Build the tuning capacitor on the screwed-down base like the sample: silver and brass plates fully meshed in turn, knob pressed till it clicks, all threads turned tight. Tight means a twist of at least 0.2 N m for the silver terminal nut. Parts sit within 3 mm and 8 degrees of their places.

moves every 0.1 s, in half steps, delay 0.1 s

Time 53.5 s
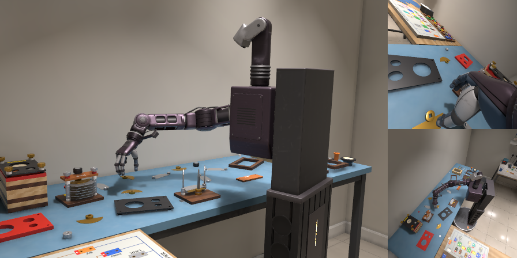C509 R435595582503600497446500416056t513505605i520572605m505575605r491534555l482533550e509546615

R496530509t500506500i500495500m500495500
Rt500505500i500498500m500495500
Rt500504499i500497499
Rt501516497i499491498m500492498r500500498l500500498
Rt500505499i500497499m500497499r500501500l500500499
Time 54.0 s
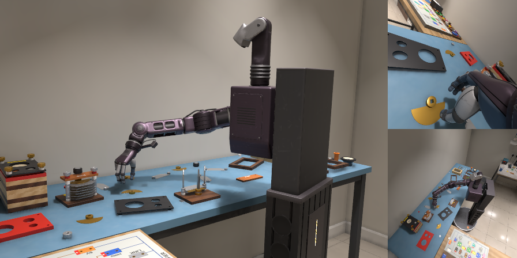C509 R434600584500600499450500414036t513515604i520563605m505564605r491534555l482533550e508548614

Rt500497501i500502501m500501500r500500501l501500500
Rl500500501
R501498497
hold
hold
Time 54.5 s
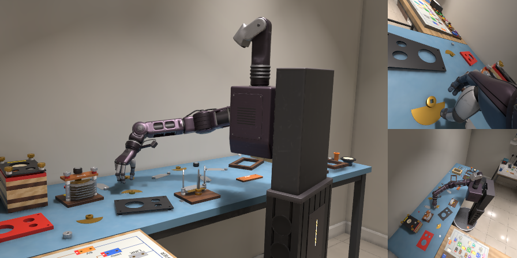C509 R434600584500600499449500414036t513515605i520564606m505564605r491534556l482533550e508548614

R512514493
R523528489
R526538489503500501500
R521536492
R513532495
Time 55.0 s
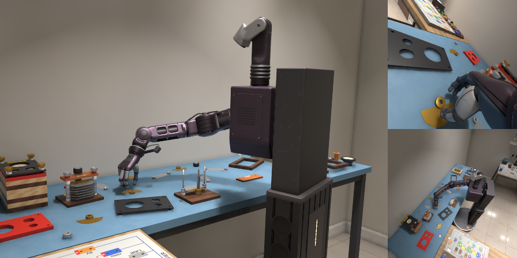C509 R438607582500600501449500414036t513515605i520564606m505564605r491534556l482533550e512552617

R507526496
R502516499
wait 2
R501500497
Rt500506500i500494500m500495501
Rm500495500
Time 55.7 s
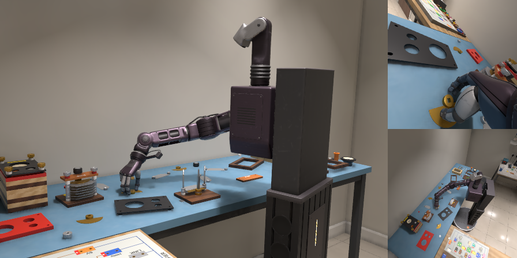C509 R439611582500600501449500414037t513515605i520563606m505564605r491534556l482533550e512554616

Rt500507500i500494500m500495500
Rt500506500i500494500m500494500
Rt500506500i500494500m500495500
Rt500506500i500494500m500495500
Rt500506500i500497500m500494500
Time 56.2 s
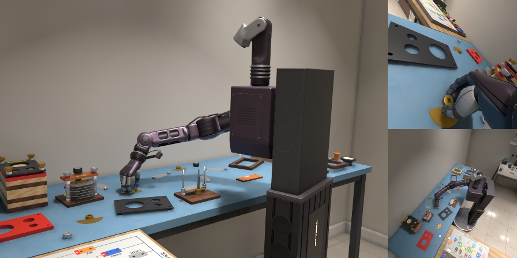C509 R439611582500600501449501414021t513522605i520554606m505556606r491534556l482533550e512554616

Rt500503499i500497499m500499499
Rt500508498i499495499m500498499r500500499
Rt501513496i499493498m500496498r500500497l501500498
Rt501515496i498492498m499494498
hold
Rr500500498l501500498
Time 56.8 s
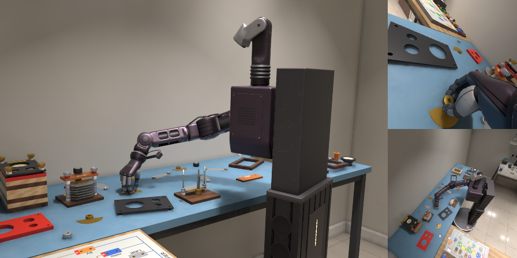C509 R439611582500600501449501414017t512524605i520553606m505554605r492534553l482533548e512554616

Ri499492497r500500498
Rr500500498l501500498
Rr500500498l501499501
Rt501511497i499494498l501499501
hold
Rl501499501
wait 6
R502486499
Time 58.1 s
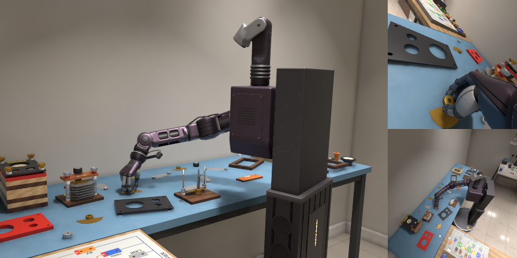C509 R439611582500600501449501414017t512523605i520553606m505554605r492533551l483531548e512554616

R503472498
R518456494500498500500
R538446490500494500500e523474547
R570438485500488500500e538468566
R595436480499484498500e547468570
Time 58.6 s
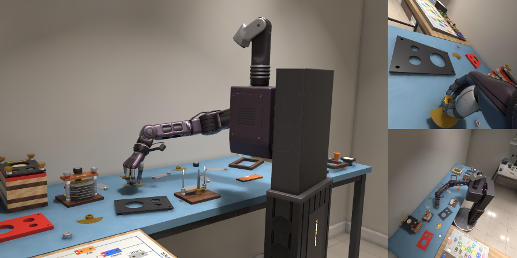C509 R447599580499600501453501412017t512523605i520553605m505554605r492533551l483531548e517549626

R610432478499480498500e553468567
R613432480499480498500e554464561
R614430482499480498500
R617432483499480498500
R620446484499478498500
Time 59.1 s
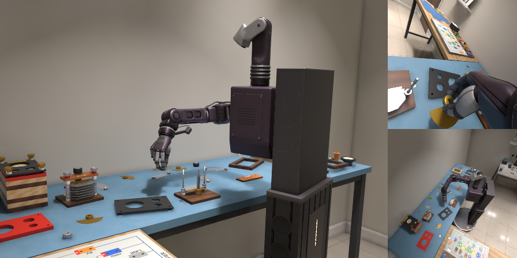C509 R476582576499600501469500405017t512523605i520553605m505554605r492533551l483531548e531540641

R621462485499478498500
R607482489501480497500
R589498490501484497500
R559512494499488498500
R530520496
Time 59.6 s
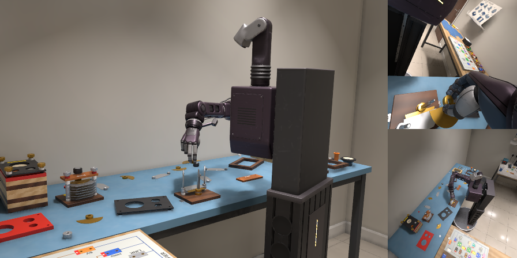C509 R501578574499600501484501401017t512523605i520553605m505554605r492533551l483531548e543539648

R511516496
hold
hold
hold
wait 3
R499500498
